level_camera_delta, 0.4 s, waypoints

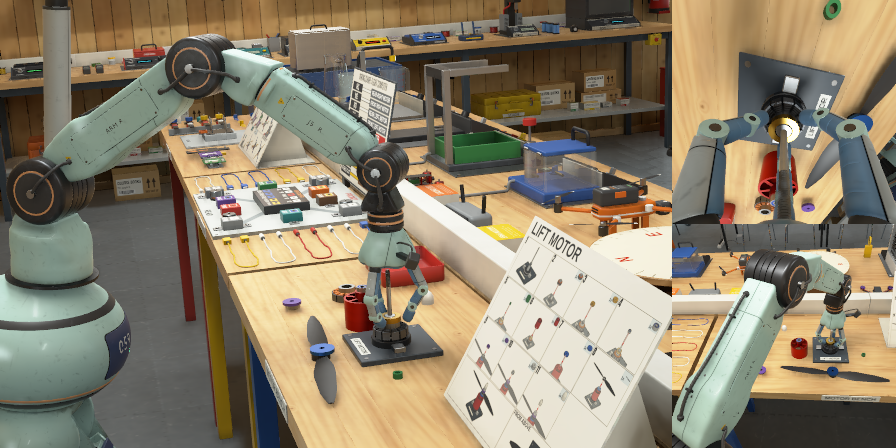R 53 601 1721, -1 100 0, -100 -1 9, 41, tips 0 -28 147, 25 14 147, -25 15 147. Base. Camera 662, -2 25 97, 100 6 0

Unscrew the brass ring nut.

R501500501500496500489t500505500i495498500m505497500
